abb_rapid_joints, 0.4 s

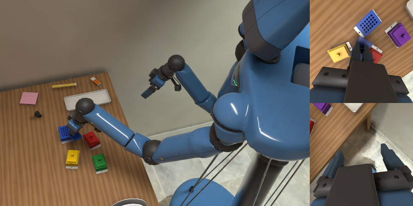R joints -5 2 139 -3 -111 4, 469 -189 168, 50 0 -87, 0 -100 0, 94. L joints -8 35 77 2 -92 -5, 696 122 102, 33 -8 -94, -24 -97 0, 10. Torso joints 638. Camera 119 1047 1497, 16 -65 -74, -94 -32 7
T_ROB_R: MoveAbsJ [-5.3,1.6,138.9,-2.6,-110.6,3.7], vmax, fine, tool0;
T_ROB_R: g_MoveTo 94.0;
T_ROB_L: MoveAbsJ [-7.9,35.3,76.7,2.1,-92.3,-5.4], vmax, fine, tool0;
T_ROB_L: g_MoveTo 10.4;
Set_torso [638.2];

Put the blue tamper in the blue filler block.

T_ROB_L: MoveAbsJ [-8.1,49.8,46.4,7.3,-77.6,-21.3], vmax, fine, tool0;
T_ROB_L: g_MoveTo 0.4;
